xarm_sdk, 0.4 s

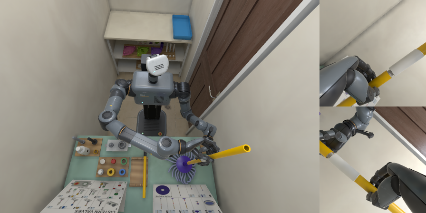R 548 284 1421, 61 79 1, -79 61 -6, 14, tips 17 33 123, 25 63 124, 6 63 124, -14 62 121. L 550 287 1228, 57 -82 3, -82 -57 1, 13, tips 17 -30 122, 25 -60 123, 6 -59 125, -14 -61 121. Base. Camera 616 6 2051, -44 5 -90, -1 100 6
right.set_servo_cartesian([548.2, 284.2, 1421.1, -84.8, 86.3, -32.5])
right.set_gripper_position(120)
right.move_thumb(16.6, 32.9, 122.9)
right.move_index(25.0, 63.2, 124.1)
right.move_middle(5.6, 62.7, 124.1)
right.move_ring(-14.0, 62.4, 120.5)
left.set_servo_cartesian([550.1, 287.5, 1228.0, 16.2, -88.2, 108.8])
left.set_gripper_position(117)
left.move_thumb(16.9, -29.9, 122.2)
left.move_index(24.7, -59.9, 122.7)
left.move_middle(5.6, -59.3, 125.0)
left.move_ring(-13.8, -60.9, 121.0)
base.move(0.0, 0.0, 0.0)

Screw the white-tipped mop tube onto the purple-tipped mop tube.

right.set_servo_cartesian([548.8, 285.0, 1417.0, -87.2, 86.3, -34.9])
right.set_gripper_position(0)
right.move_thumb(20.6, 59.9, 110.4)
right.move_index(23.5, 46.7, 117.6)
right.move_middle(5.6, 53.7, 120.6)
right.move_ring(-14.0, 57.9, 118.5)
left.set_servo_cartesian([550.1, 288.2, 1223.4, 35.1, -88.7, 90.1])
left.set_gripper_position(0)
left.move_thumb(23.3, -76.8, 95.2)
left.move_index(22.7, -36.9, 111.7)
left.move_middle(5.6, -35.7, 111.1)
left.move_ring(-12.9, -49.1, 115.9)
